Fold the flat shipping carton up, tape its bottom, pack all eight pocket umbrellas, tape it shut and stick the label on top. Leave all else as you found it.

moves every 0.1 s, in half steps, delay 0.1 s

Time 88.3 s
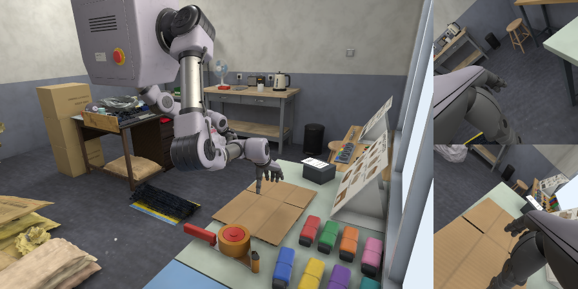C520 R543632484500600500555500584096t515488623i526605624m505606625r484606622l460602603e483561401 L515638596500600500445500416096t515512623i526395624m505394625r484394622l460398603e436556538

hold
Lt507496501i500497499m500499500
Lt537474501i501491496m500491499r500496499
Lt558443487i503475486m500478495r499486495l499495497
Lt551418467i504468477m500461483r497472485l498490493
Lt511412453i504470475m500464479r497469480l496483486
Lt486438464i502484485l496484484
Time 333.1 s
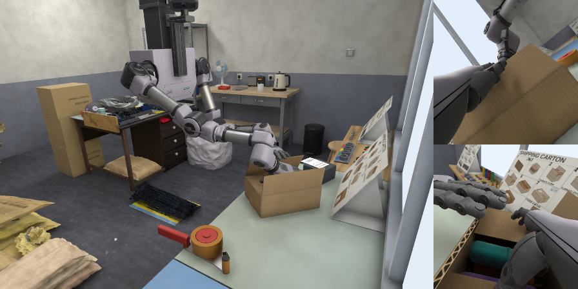C520 R564638502501590543600495509096t515462606i529632604m505633605r481632603l455624583e474576519 L560636522501575434499566575031t555396574i531354594m505346601r480354595l455376583e495609618

R489474485503500497500 L504516482528502503500r500503504
R491440469505502489500r500497502 L502512490522500501500
R486414456504502484500t499499500 L499512494516500502500i499504505m500499499
R482402455502502484500t502500500r500503497 L499514496516502502500i499505505
R471404458501504486500t503499500r500504497 L501518496518502502500r500501501
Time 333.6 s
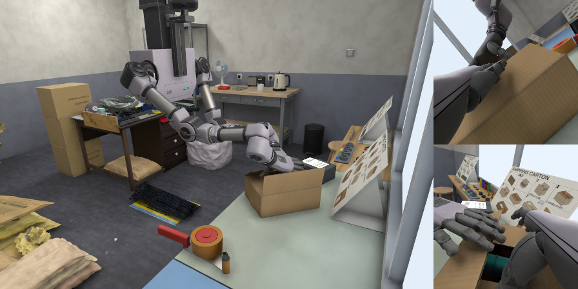C520 R562623495509589544599486508096t512463607i529632604m505633605r482629605l455624583e470581518 L562639519501584446499554584030t555396574i530356596m505347602r480356599l456378586e496606609

R456408461498504489500 L501524494520502501500r500501500
R437418461498504491500r500502499 L501526496520500501500i499505505
R422442463497502495500 L498526500520500501500i499505506r500500499
R406462463497500497500t500499499 L497526503518502500500r500498499
R398474464496500499500 L499526504518502502500l500501500
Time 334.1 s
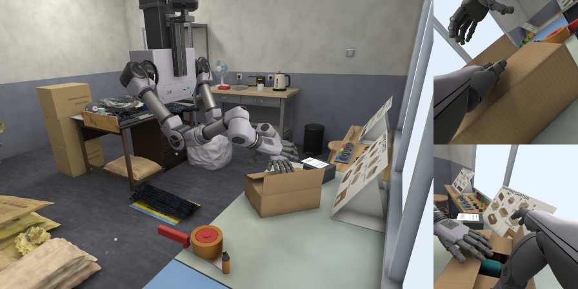C520 R547603484518589541597478505096t515463608i529632604m505633605r481633602l455624583e459589514 L562644518501591459499541591030t555396574i530356595m505346602r480357599l456379586e497604604

R416484472 L497522505514502501500i499506507r500499499
R454492487 L497516505
R484498496 Li499506507l500501502
Ll500500501
Li499506506l500499499
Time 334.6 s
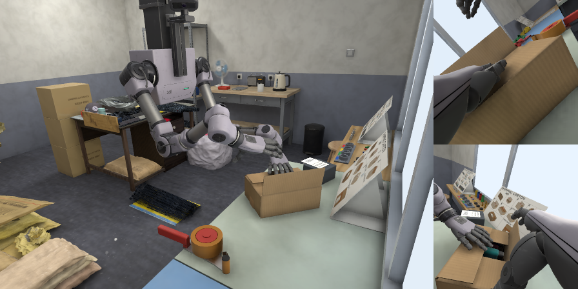C520 R534600480519590540597477505096t515463607i529632604m505633605r481633602l455624583e447595508 L563647518500593464499536593030t555396574i530356596m505346602r480355597l456379586e498603602

hold
Li499506506
R497502503
hold
hold
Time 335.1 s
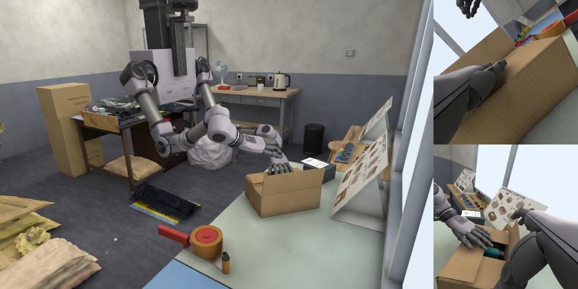C520 R534600480519590540597478505096t515463607i529632604m505633605r481633602l455624583e447595508 L563647518500593464499536593030t555396574i530357597m505346602r480355597l456378585e498603601

hold
Ri500499501
Rt500504504i499494507m500497504r500499501
Rt500513510i499488512m500489510r501493507l501498503
Rt500520514i498480516m500480516r502484514l502492510
Rt500521512i498480513m500478515r502482515l504484516
Ri499487508r502481512l504481516
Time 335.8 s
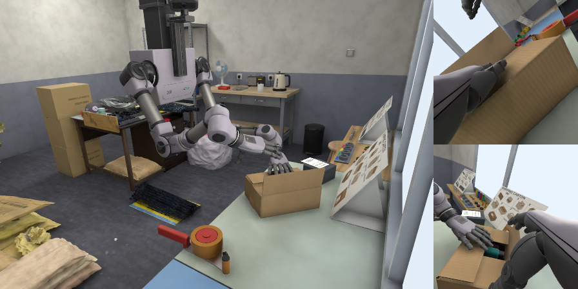C520 R533600480519590540597478505096t515478619i527618619m505619618r482622612l456619589e447595508 L562647518500593464499536593030t555396574i530357597m505346602r480355597l456378585e498603601

Ri499491504m500491505
Rm500496502r501493503
Rl500499501 Li499506507
R490508489490500498500t500503501i500497501m500496500r500495501l501497502 L496486509498502500500
R472520463471502491500t500506501i499494501m500493500r501492501l501494504 L496444518490504500500
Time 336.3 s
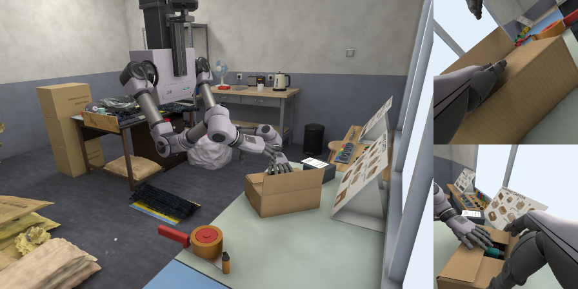C520 R533600479519590539597477505096t515488623i526605624m505607625r484607621l460604602e447595508 L562647518500593464499536593029t555396574i530357597m505346602r480355597l456378585e498603601

R451532437454504487500t500509501i499491501m500490500r501489500l502492504 L496412516490508500500i499505505
R437538419440504486500t499511501i499490500m500489500r501489500l502493504 L499402498500514500500i500503502
R431534410429502489500t499511500i499490500m500489500r501489500l501494503 L506408465512518501500
R427526411426500493500t500511500i499490500m500489500r501490500l501495502 L514424431516516500500i500497496
R425520417427498497500t500511500i499490500m500489500r501489500l502493502 L519446412515514497500i501495495
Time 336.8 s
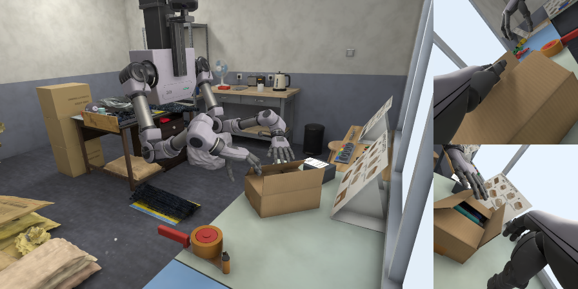C520 R519608459529595490595473516073t515502625i525591626m505591625r485590622l462593607e431601507 L563625516496593464509536593027t555396574i530363603m505346602r480355597l456378585e500601599

R419516423425498503500t500506500i500495500m500494500r500495500l502492502 L519466402515514497500
R429506436433496505500t500504500i500499500m500499500r500496500l501493500 L519484410513512499500i500497497
R444500452447496508500t500499500i500499500m500499500r500499500l500500499 L518494422507508497500
R457498465457496508500t500502500i500496500m500496500r500497500 L517504438505504497500
R460498470461496507500t500504500l500499499 L515510446504504499500
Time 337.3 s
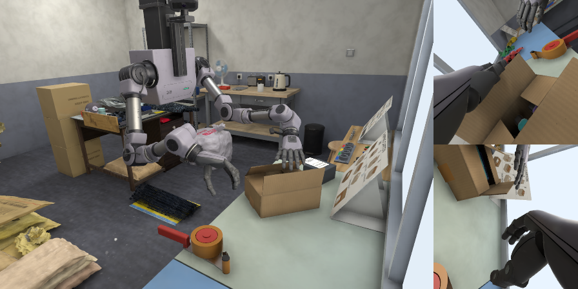C520 R501609439527575440595491531058t515510625i524584626m505583625r486582622l464583610e410605507 L567620493494597475519526595029t555396574i530357597m505346602r480355597l456378585e514579579

R452496466452494511500i500496500r500498500 L509520463502502499500
R440488457439490516500t500504500l501497500 L506532483
R437484463434488519500t500499500i500499500 L497534512
R440480467435488522500t500500499 L492524533
R444476475434486526500t500500499 L489518549
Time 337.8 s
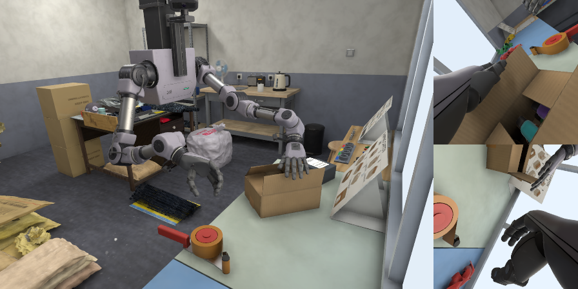C520 R487605429526540412591521536051t515514625i523579626m505580625r486580622l465580609e395604508 L568625489495597476521524595030t555396574i530356596m505346602r480355597l456378585e522564574

R449474480434484528500t500501500 L487516556i500501502
R455476489434482528500 L483518562i500501502
R462476497433482530500 L485522564i500503504
R467478502435480532500 L486532558500502500500
R473482508437478532500 L488540553498502501500
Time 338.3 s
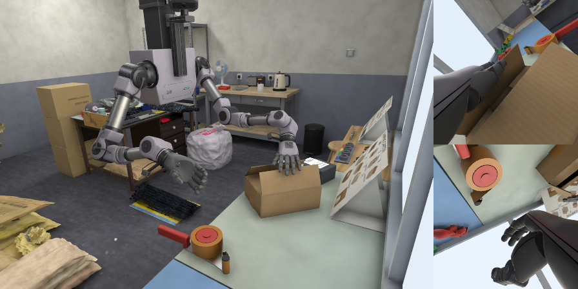C520 R475596425537492407574562524050t515514624i523579626m505580625r486580622l465580609e378600509 L565628502495597475520526595032t555396574i531352591m505346602r480355597l456378585e512584583

R480486516439476533500 L488548544493502503500i499505507
R484490523438474535500 L489558538489500502500i499506508
R484506531447470533500 L493564531489500502500
R480528541456466531500 L494572527489502502500i499507509
R471552546471462526500 L493572519491502502500t504502501i499508510
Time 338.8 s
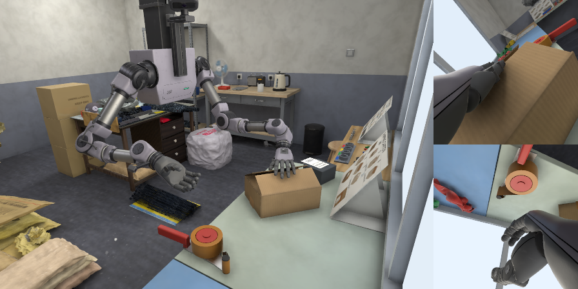C520 R471593431565464433548588499050t515515624i523579626m505580625r486580622l465580609e363592508 L563640510492594465520535591031t554395574i531353592m505346602r480355597l456378585e509593593

R463572545487460522500 L498566508493500503500i499508510
R450584539499460520500 L497552505496498501500t502501500i499509510m500501501l500501501
R437590539506462520500 L498532510t502501500i499508509r500501501
R426586536505460524500 Li499507507m500502502l500500501
R419582537499458529500 Li499508507r500501502l500501501
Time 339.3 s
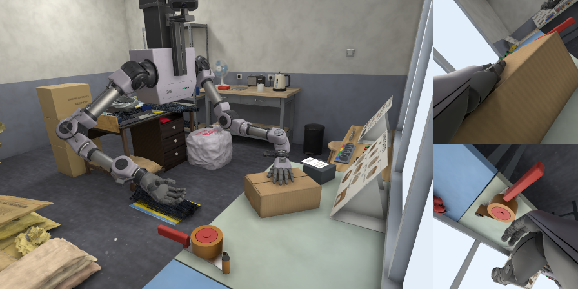C520 R460614444590475464529596505050t515515624i523579626m505580625r486580622l465580609e349576505 L562649510491590458519543588030t554396574i530356597m505346600r480355596l456378585e512593596

R421572537486452532500 Lm500502503r500501502l500500501
R435556540472448530500 Lt504501500i499508508l500500499
R441550542464444529500 Lm500502503r500502502
R440548543463442526500 Lm500502502l500499498
R435548540465440527500 Lt504502500i499508508m500502503l500499499
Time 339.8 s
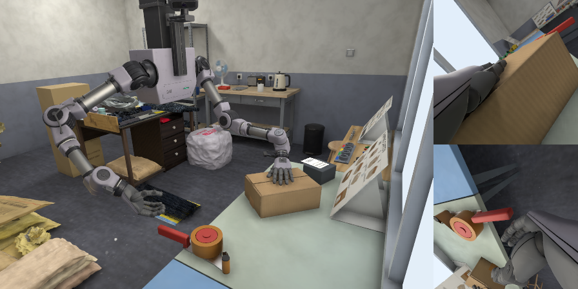C520 R442632456599500512502600491050t515515624i523579626m505580625r486580622l465580609e344561498 L562649510491590458519543588029t555396574i530357597m505346601r480355597l456379587e512593596

R427546538467438527500 Lr500501501
R420544535469438526500 Lm500502502l500499498
R412544533473436527500e507464469 Lt503501500m500504504l500498497
R412538524478440524500e511468472
R418530518483444521500 Lt502501500m500502502l500499499
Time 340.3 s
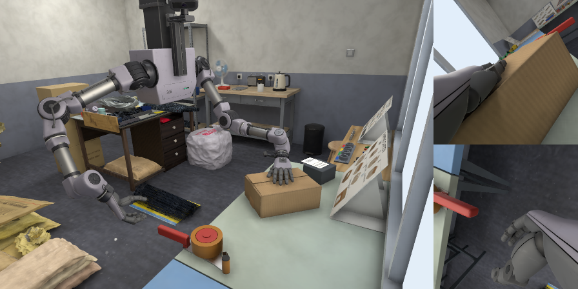C520 R420645467575531559493592461050t515515624i523579626m505580625r486580622l465580609e344552492 L562649510491590458519543588029t555396574i530357597m505346602r480355597l456378586e512593596

R442518511490462514500 Lt503501500l500498498
R474508506496482507500 Lm500502502r500502502
Li499507508l500498498
hold
Lt503502501i499507507
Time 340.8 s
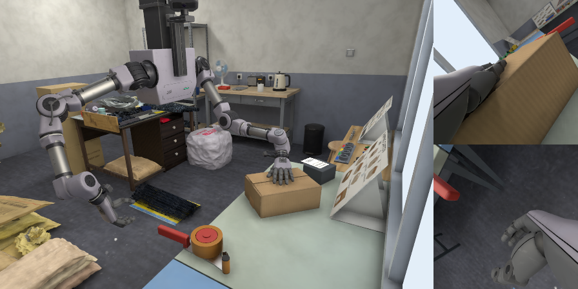C520 R410649470557541572495589454050t515515624i523579626m505580625r486580622l465580609e346549489 L562649510491590458519543588029t555396574i530357597m505346601r480355597l455377584e512594596

Li499506507m500503503
hold
R499502504 Li499506506
hold
R499500504
Lt503501500m500503504
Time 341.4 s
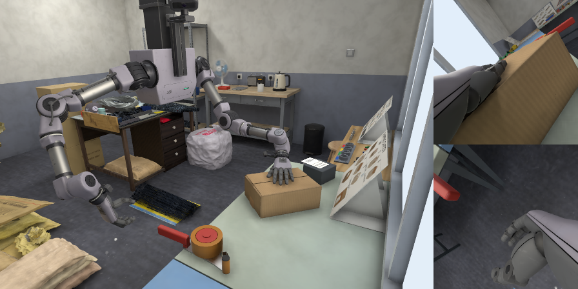C520 R410649470557541572495589454050t515515624i523579626m505580625r486580622l465580609e346549489 L562649510491590458519543588030t555396575i530357597m505347601r480355597l455377584e512594596

Lt503501499
hold
L498516510
L495516511t503501500 B502499500
L493516513i499506506 B503499501
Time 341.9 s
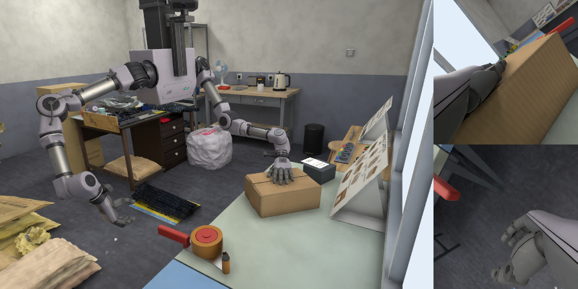C520 R410648470557541572495589454050t515515624i523579626m505580625r486580622l465580609e346549488 L562649510491590458519543588030t555396574i530357597m505346602r480355597l455377584e512594596

L490516514506502499500 B504499501
L488516516 B505498501
L488516518 B507498502
L486516517 B508498502
L485516519 B508497502
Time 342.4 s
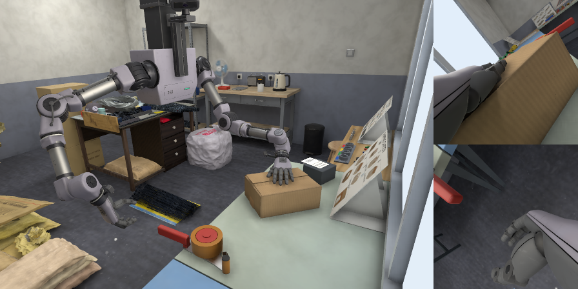C520 R412648467557541572495589454050t515515624i523579626m505580625r486580622l465580609e348549486 L562649510490590458519543588030t556396574i530357597m505346602r480355597l455377584e511596596

L483516521507502497500 B509497502
L481516520 B510497503
L478516522i499505505m500504503 B512497503
L478516524t502501500 B512496503
L478516524506502499500r500502502 B513496503
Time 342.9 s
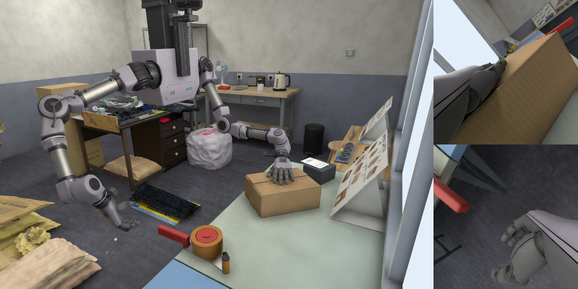C520 R417648463556541572495589454050t515515624i523579626m505580625r486580622l465580609e352549481 L563649510491590458519543588029t556396574i530357597m505347602r480355597l455377584e509599595

L478516526t501501500 B514496503
L476516525i499505506m500502503 B515496503
L473516527t502501501r500502503 B515495504
L473516527506502499500t501501501i499505506 B515495504
L474516525t501500501m500504505 B516495504
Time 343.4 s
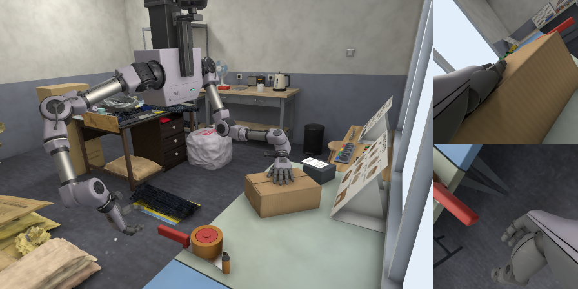C520 R423649457555541573496589454050t515515624i523579626m505580625r486580622l465580609e358549474 L563649510491590458519543588030t555396574i530357597m505346601r480355597l455377584e508604594

L474516525i499505505 B516495504
L473516527507502497500t499500500r500501502 B516495504
L474516525 B516495504
L471516526r500502502 B517495504
L471516526508502500500t501501500r500503504 B517495504
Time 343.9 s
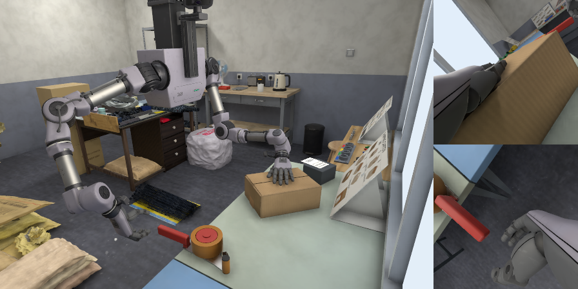C520 R430649450554541574497589454050t515515624i523579626m505580625r486580622l465580609e365549465 L563649510491590457520544588030t555396574i530357597m505346602r480355598l455377584e506607592

L474516525t502501500 B517495504
L474516525r500502502 B516495504
L474516525506502499500r500504504 B516495504
L474516525t500499500 B516495504
L474516523r500501501 B516495503
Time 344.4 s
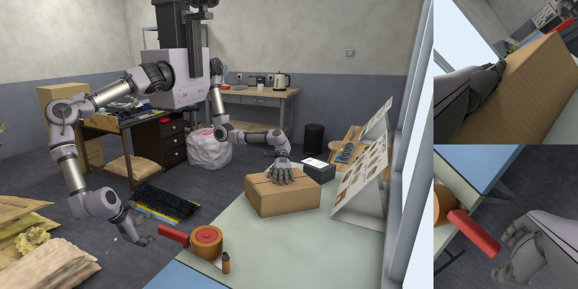C520 R438649442553541575497589454050t515515624i523579626m505580625r486580622l465580609e373549457 L563649510491590457520544588030t555397574i530357597m505347602r480355598l455377584e505610590

L474516523508500500500t498499500 B515496503
L477514521t495499500 B514496503
L479514520 B513496504
L479514518508500500500 B513496503
L479514518t498500500 B512496503
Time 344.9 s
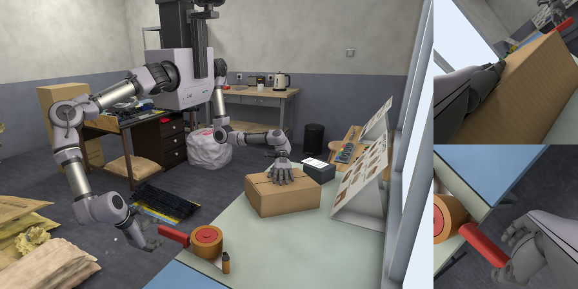C520 R445649436552541575498589454050t515515624i523579626m505580625r486580622l465580609e380549450 L563649510491590457520544588029t554396574i530357597m505346602r480355597l455377584e504611588

L482514516508502500500 B511496503
L484514515t500500501 B510497503
L484514515t501500501 B510497502
L487514513 B509497502
L487514511t497500500r500502502 B508498502
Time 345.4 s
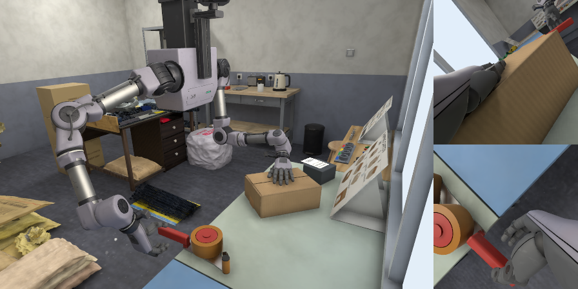C520 R451649431551541576498589454050t515515624i523579626m505580625r486580622l465580609e385549444 L563649510491590457520544588029t554396574i530357597m505346602r480355597l455377584e504612587

L489514510m500505504 B506498501
L492514508t497500500 B505498501
L492514506t500500501 B504499501
L495514505t502500500m500506506 B503499501
L497514505t501500500m500505505 B502499500
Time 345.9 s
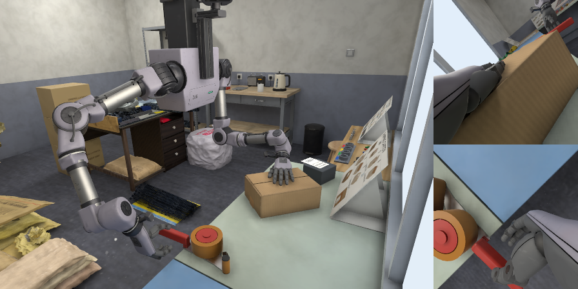C520 R453649428551541576499589454050t515515624i523579626m505580625r486580622l465580609e388549441 L563649510491590457520544588029t552396574i530357597m505347602r480355598l455377584e503612586

Lt498499500
hold
Li499504505m500504505
Lt498499500
Lt498500500
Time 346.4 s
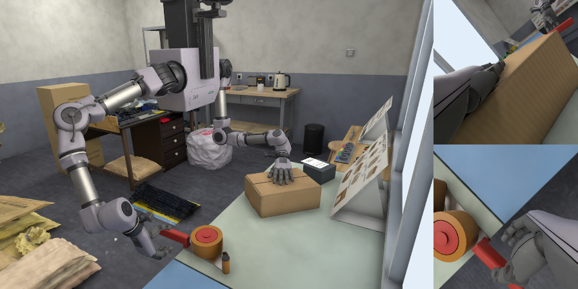C520 R454649428551541576499589454050t515515624i523579626m505580625r486580622l465580609e388549441 L563649510490590457520544588028t552395574i530357597m505347601r480355597l455377584e503612586

Lt499500500m500505506
Lt500501500i499504504
Lt498499500
Lm500504505
Lt497499500
Lt499500500
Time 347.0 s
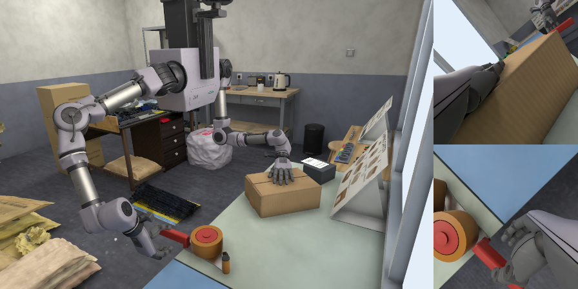C520 R454649428551541576499589454050t515515624i523579626m505580625r486580622l465580609e388549441 L563650510490590457520544588028t551395574i530357597m505346602r480355597l455377584e503612586

R509506512 L500504498500500500500t500501500i499504505m500504504
R528520537 L500510500m500503504
R541528555 L500514502m500503503
R539530554 Lr500499499
R530526546 L498514501t501500501m500501501
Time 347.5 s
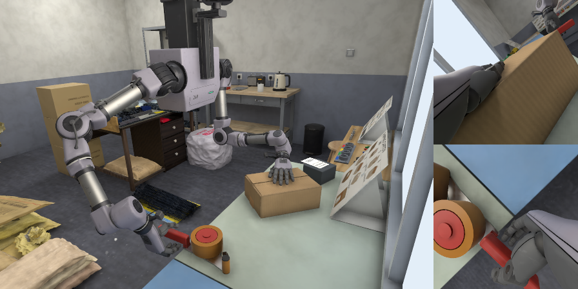C520 R460653436551540576499589454050t515515624i523579626m505580625r486580622l465580609e386557446 L563649509490589455520546586028t551395574i530358598m505347603r480356598l455377584e504613587

R528526546 Lt503501500m500502502
R528526546 Lt501500500
R528526546 Lt499500500
R523518534 Li499504503
R511508515
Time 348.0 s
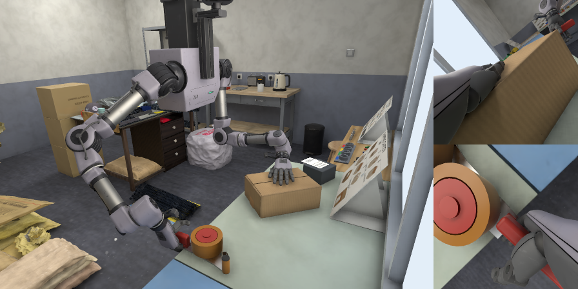C520 R468660448551540576499589454050t515515624i523579626m505580625r486580622l465580609e387570456 L563650509490589455520546586028t551395574i530357598m505347602r480355597l455377584e504612587

R501502502 Li499503502
Li499503503
Lt500500501i499502503
hold
hold
R499498498
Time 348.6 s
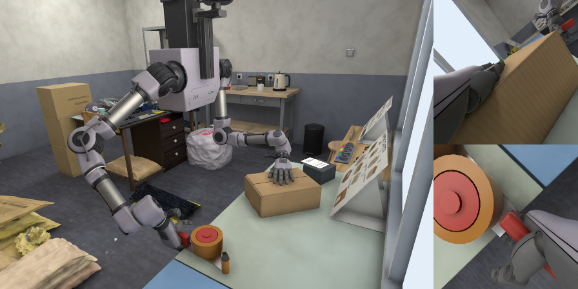C520 R469660449551540576499589454050t515515624i523579626m505580625r486580622l465580609e387572457 L563650509490589455520546587028t552395575i530357597m505347602r480355597l455377584e504612587

Lm500502502
R498500500
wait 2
Rt501508500m500493500r501493500l501493500 Lt500500499
Rt503518501m500493502r501492502l503487500
Rt504528496m500485496r501485497l503487500 Lr500501501
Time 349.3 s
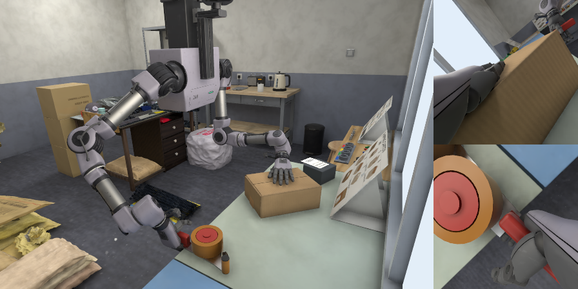C520 R469660449551540576499589454048t515516624i523579626m505578625r486579622l465579610e387572457 L563650509490589455520546587029t551395574i530357597m505347602r480355597l455377584e504612587

Rt506535488m500485495r501485496l503487499 Lt499500500
Rt506534483m500485494r501485495l503487498 Lt500500501
Rt506531479m500487493r501486494l503487497
Rt505526475m500487493r501487493l503488496 Lt500500501
Rt505522472m500488492r501487493l502488495
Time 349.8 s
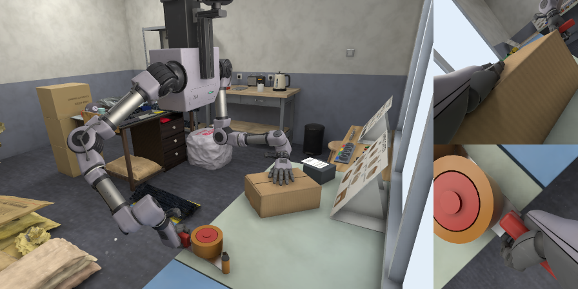C520 R469660449551541576499589454000t523561610i523579626m505556619r488556617l470556608e387572457 L563650509490589455520546587028t551395574i530357597m505347602r480355597l455377584e504612587

Rt504518472m500489491r501488492l502489495 Lt498500500
Rt503513482i500498500m500489491r501489491l502489494 Lt499500500m500503503
Rt502509490i500495500m500490490r501490491l502490493 Lt498500500
Rt501507493i500493500m500491490r501490490l502490493 Lt498499500
Rt501508497i500497500m500496493r500495493l501493494
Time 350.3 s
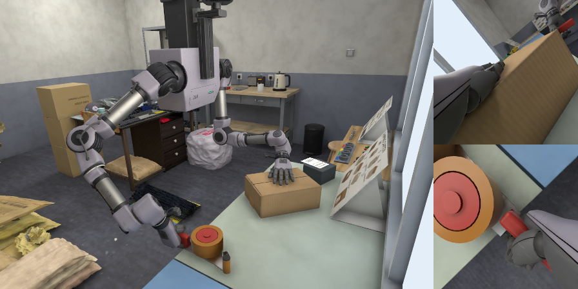C520 R469660449551542575498588453000t527578589i524583625m505538605r490537604l473539599e387571457 L563650509490589455520546587028t551395574i530357597m505347602r480355597l455377584e504612587

Rt501508496m500493489r500492489l502491492
Rm500493488r500493489l502492491 Lm500503504
Rt502510491m500494489r500493489l501492491 Lt499500501r500501502
Rm500497491r500496490l501493491 Lt500501501
Rt502512488i500498500m500498492r500498492l501493490 Li499503504
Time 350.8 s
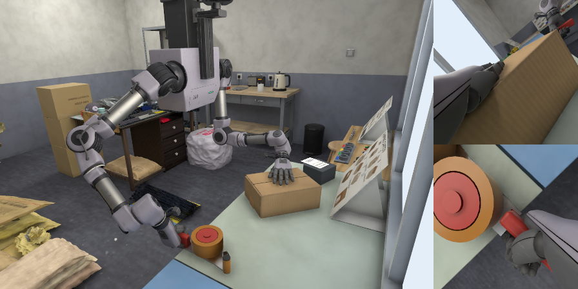C520 R469660449551541575500588452000t527576595i524583625m505527588r491525587l475528589e386571457 L563650509490589455520546587028t551394574i530357597m505347602r480355597l455377584e504612587

Ri500499500m500499492r500499494l501494490 Lt501501500r500504504
Rt502514485m500500493r500500494l501495490 L500512502r501505504
Lt501500500i499503503m500502502r500504503
Lt500499500i499503503r500500499
Li499503503r500501500
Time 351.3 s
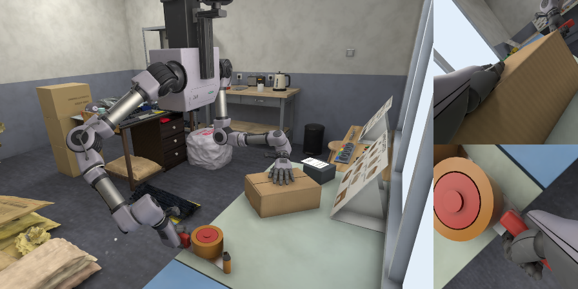C520 R469660449552541575501587452000t527573596i524584625m505527577r490524576l476523578e386571457 L563650509490589455520546586028t551395575i530357598m505347603r480357598l455377584e504612587

Li499502502r500499500
Lt498500500
R498500500 Lr500500501
R498478500 Lt499500500
R496456499 Lt501501500r500501501
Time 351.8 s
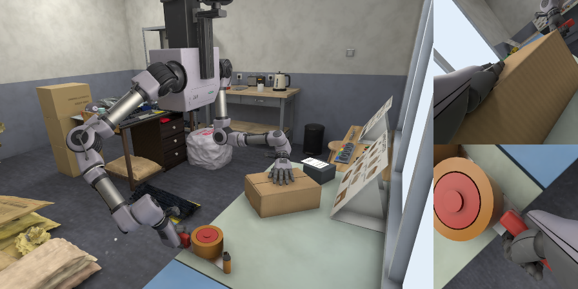C520 R469660449552541575501587451000t528573595i524584625m505527577r490524576l476522577e386571457 L563650509490589455520546587028t551395574i530357597m505347602r480355597l455377584e504612587

R496442499r500502497 Lt503501500r500501500
R506440501504502501500l500500499 Li499503503
R529452517512514495500r500502497l500501500 Lt502501500
R556466534524530487500r500502497 Lr500501501
R580466544533540481500r500502496l500501500 Lr500500501
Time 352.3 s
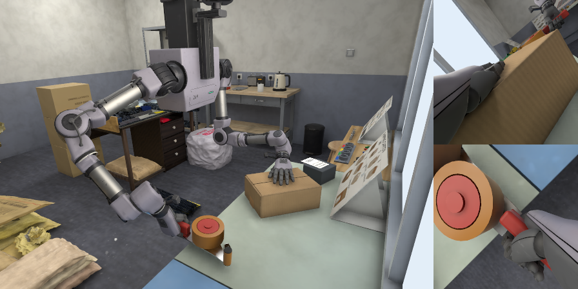C520 R471647450554538575498590457000t528574595i524587625m505527577r490525573l477522575e386555446 L563650509490589455520546587028t552395574i530357597m505347602r480355597l455377584e504612587

R597456541538544478500r500502496l500501499 Lt501501500i499503504
R605448533540542477500r500502497l500501499 Lt500500501i499503504r500501501
R613440527545538476500 Lt501500501
R613434518547532474500 Li499503503r500501501
R616430513547528474500 Li499503503
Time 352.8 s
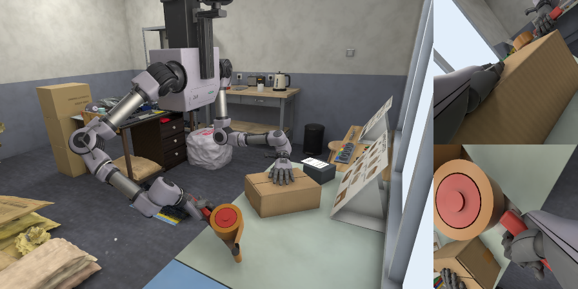C520 R498633459583500556505600492000t528574594i524587625m505527577r490529567l476524575e387576462 L563650509490589456520546587028t551395575i530357597m505347602r480355597l455377584e504612586

R611430508545520476500 Li499503503
R612428506542514477500
R613428502542508479500 Lt501501500
R616426503543502481500
R618426505541496483500 Lt502501499
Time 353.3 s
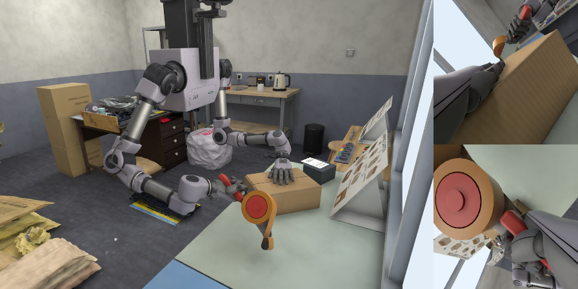C520 R525615460587465534526592529000t528574594i524587625m505527577r490529567l476524575e409600475 L563650509490589455520546587028t552395575i530357597m505347602r480355597l455377584e504612586

R615430511538492486500 Lt500500499
R616432515537488492500 Lt499499500r500501502
R618434522533482498500
R616438529529478501500 Lt498499500
R616440538528476504500 Lt500501500i499503504r500501501
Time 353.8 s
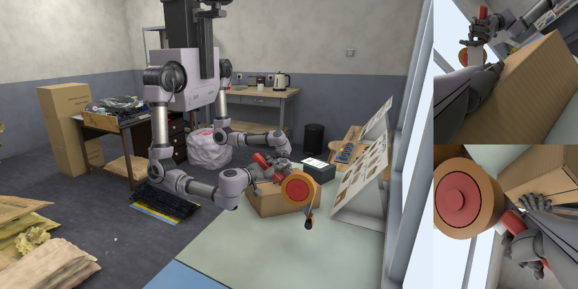C520 R560594463580443521531568567000t528574594i524587625m505527577r490529567l476524575e446610480 L563650509490589456520546587028t551394574i530357597m505346602r480355597l455377584e504612586

R616442548526474512500 Lt501501500r500501501
R612446555521472517500 Lt500501501i499503504
R606452566518470521500 Lt499500501r500502501
R603454578514468526500 Li499502502r500501500
R594462588511466533500 Li499503503r500500499
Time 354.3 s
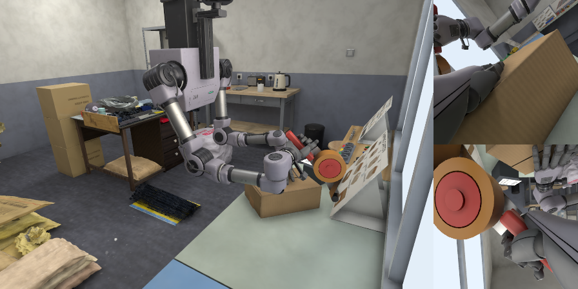C520 R590579476580446527505551586000t528574594i524587625m505527577r490529567l476524575e482602483 L563650509490589455520546587028t550395574i530357598m505347602r480356599l455377584e504612587

R588466599508466537500 Li499501502r500500499
R576476606503466542500 Li499502502r500500498
R561484609497468547500 Li499502502r500500498
R544494603493470546500 Lt499499500r500499497
R528500591490476541500 Li499502502r500498495
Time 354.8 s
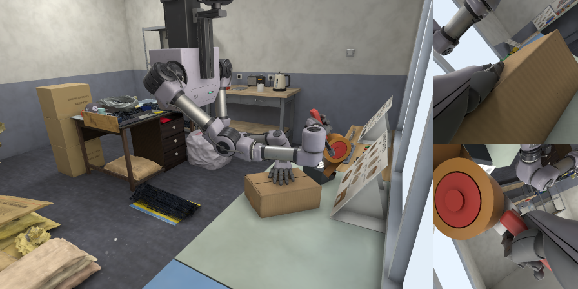C520 R612572504582472550462539584000t528575594i524587625m505527577r490529567l476524575e509583487 L563650509490589455520546587028t550395575i530357597m505347602r480356599l455377584e504612587

R514502555492486525500 Lt500500499i499502502r500497494
R504502517496494509500 Lt499500500r500497494
Li499502503r500500501
Lt502501500i499502503r500501502
Lm499502503r500502504
